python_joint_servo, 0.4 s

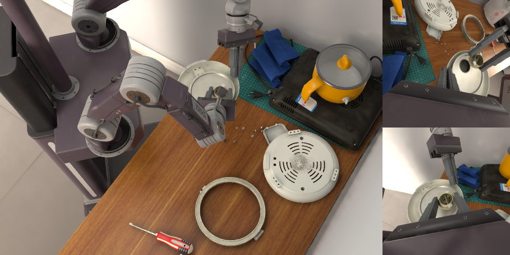R joints 24 28 125 68 60 31, 411 -111 920, 26 77 -59, 95 -32 0, 48. L joints -9 48 76 39 67 100, 477 -34 890, -16 -56 -81, -91 -24 34, 4. Torso joints 580. Camera 284 -833 2165, 1 45 -89, 98 -18 -8
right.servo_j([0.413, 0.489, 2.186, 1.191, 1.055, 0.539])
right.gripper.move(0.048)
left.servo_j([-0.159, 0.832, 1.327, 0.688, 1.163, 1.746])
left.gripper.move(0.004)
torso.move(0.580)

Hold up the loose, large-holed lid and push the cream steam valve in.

right.servo_j([0.347, 0.542, 2.204, 1.291, 0.999, 0.465])
right.gripper.move(0.044)
left.servo_j([-0.156, 0.835, 1.320, 0.690, 1.173, 1.749])
left.gripper.move(0.000)
